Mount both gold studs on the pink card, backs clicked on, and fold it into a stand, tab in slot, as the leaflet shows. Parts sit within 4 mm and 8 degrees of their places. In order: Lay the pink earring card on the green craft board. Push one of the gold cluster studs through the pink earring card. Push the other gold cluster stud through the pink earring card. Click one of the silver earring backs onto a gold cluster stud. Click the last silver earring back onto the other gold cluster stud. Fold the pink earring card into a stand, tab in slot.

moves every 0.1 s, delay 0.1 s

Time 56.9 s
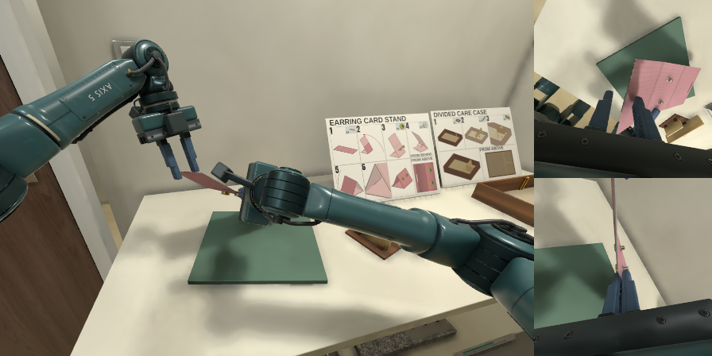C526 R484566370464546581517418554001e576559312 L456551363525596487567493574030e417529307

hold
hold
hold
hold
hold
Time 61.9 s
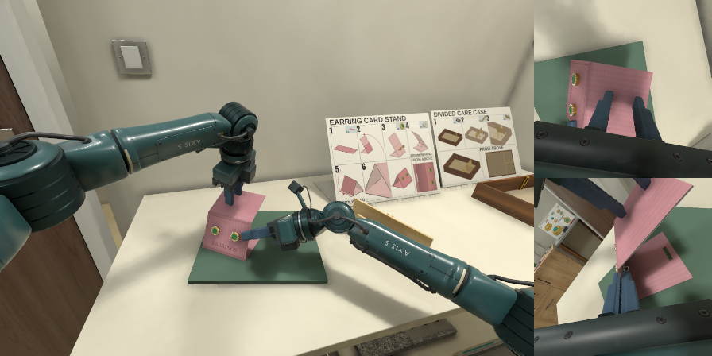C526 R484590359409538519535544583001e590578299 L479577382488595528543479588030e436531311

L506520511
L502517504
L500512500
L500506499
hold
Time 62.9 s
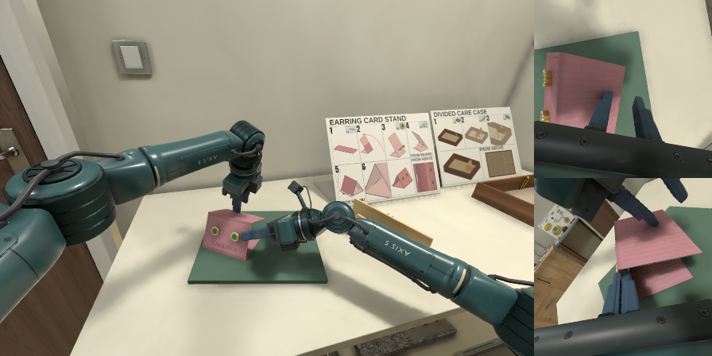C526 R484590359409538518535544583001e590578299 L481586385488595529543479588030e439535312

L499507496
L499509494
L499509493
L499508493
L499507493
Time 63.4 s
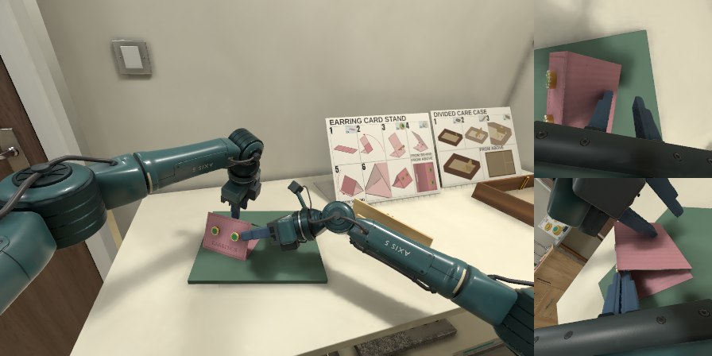C526 R484590359409538518535544583001e590578299 L480590383488595529543479588030e435537312

L498505495
L499503497
R500501501498500501500 L500503499
R500501501496500501500 L500503500
R501501502496500501500 L501503501
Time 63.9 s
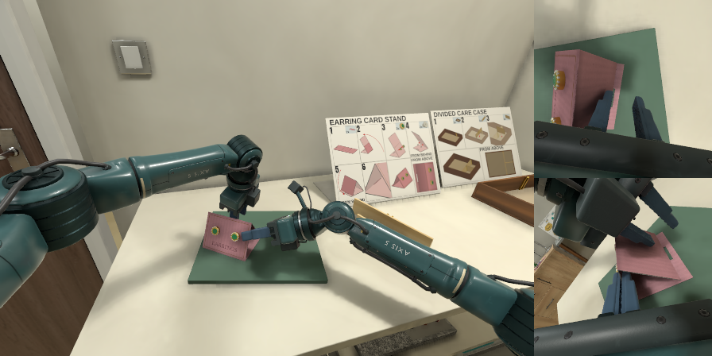C526 R484590359409537518535546582001e590579299 L479592381488595529543479588030e432538312

R501501502496500502500 L501502501
R501501502496500502500
R500501502496500502500
hold
R500502501 L500499500
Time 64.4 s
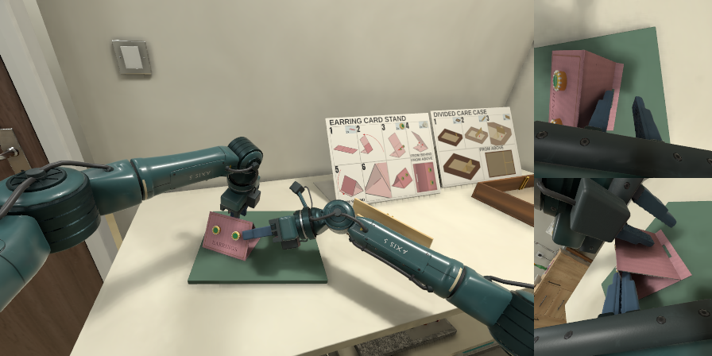C526 R485590360408535515533552579001e589580299 L480593381488595529543479588030e433538312

L501492502
L503483505
R500502499502500499500 L503478507
R499501498505500497500 L502480507
R498499497507500497500 L502488504
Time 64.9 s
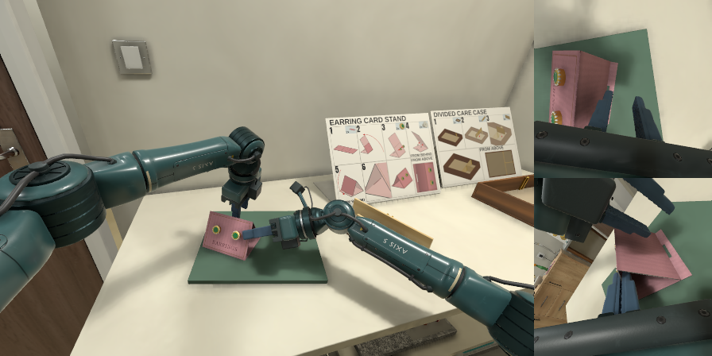C526 R485590360408536515533551579001e589580299 L480587383488595529543479588030e436535312

R498497497507500497500
R500499498504500498500
R500499499
hold
hold
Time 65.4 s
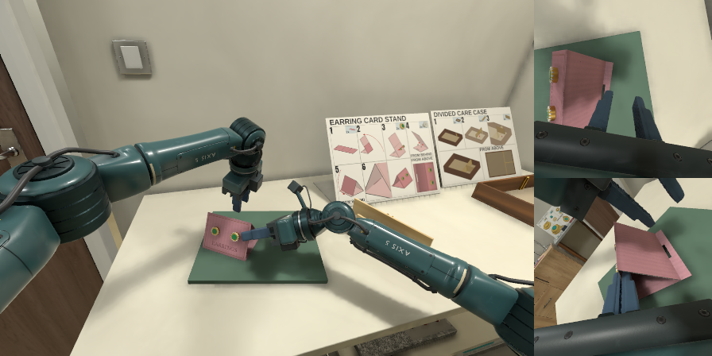C526 R484590359409538519535542583001e590578299 L481584384488595529543479588030e438534312

hold
R500501501498500501500
R501502502497500502500
R501502502496500502500
R501502502496500502500
R501501501497500501500
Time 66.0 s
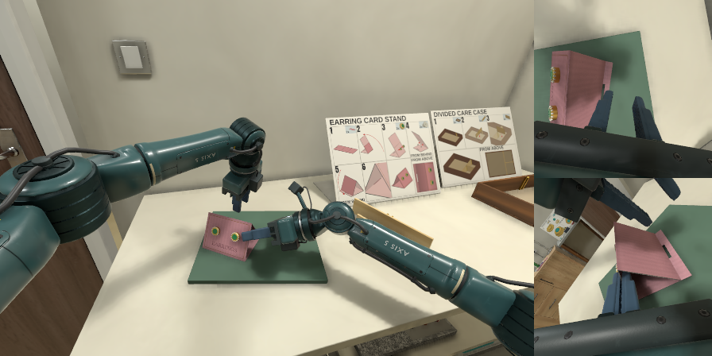C526 R484590359409537517534546582001e590579299 L481584384488595529543479588030e437534312

hold
hold
hold
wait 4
R500501500500501500513
hold
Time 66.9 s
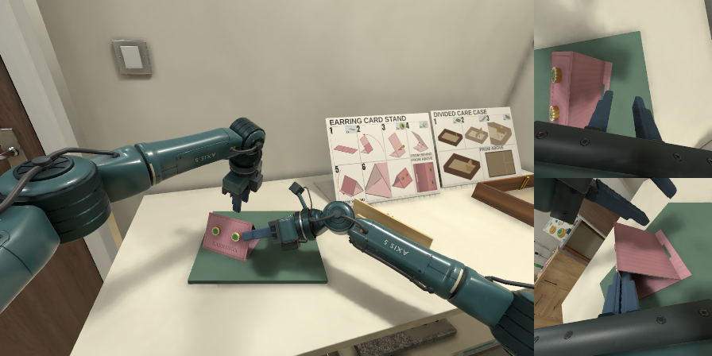C526 R485591359408537517534549580003e589579299 L481584384488595529543479588030e437534312

hold
hold
R502499500 L497496499
R504498499 L491488496
R508496498 L484477493
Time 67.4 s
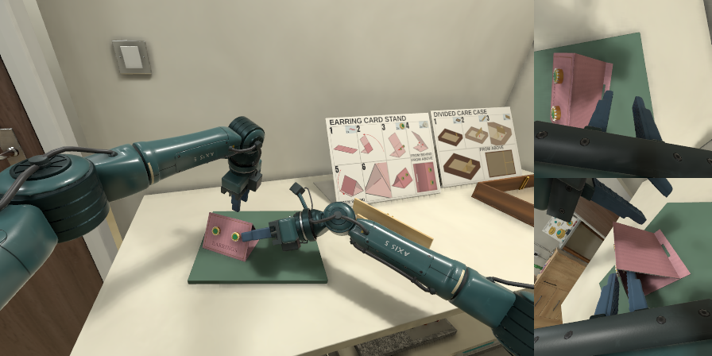C526 R485590359408537517534549580014e590579299 L479581383488595529543479588030e435533312

R512494497 L476466490
R517489497 L475465489
R522482496 L481473491
R525475495500499500500 L489485495
R526471495 L496494498
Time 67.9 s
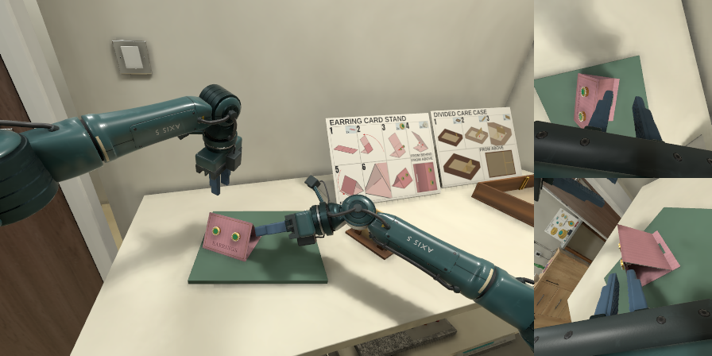C526 R496583357409537517534549580014e598575295 L469567379488595529543478588030e424525309

R522473496
R515481497
R508489499
R503496499
hold
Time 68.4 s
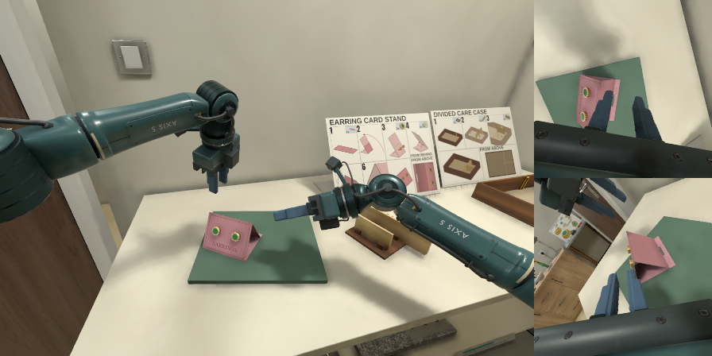C526 R503574356408537517534549580014e603571294 L469566378488595529543479588030e424525309

hold
hold
hold
hold
hold
